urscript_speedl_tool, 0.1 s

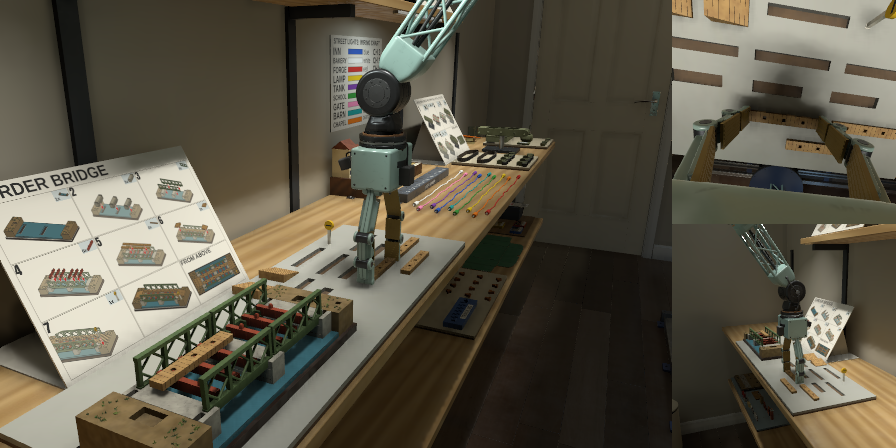R 87 398 1043, 0 100 1, 45 -1 89, 128. Camera 430, 0 29 96, 100 0 0

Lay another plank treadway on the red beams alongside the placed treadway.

speedl(in_tool([0.000, -0.015, -0.111, 0.00, 0.00, 0.00]), a=5)
rq_move(73)
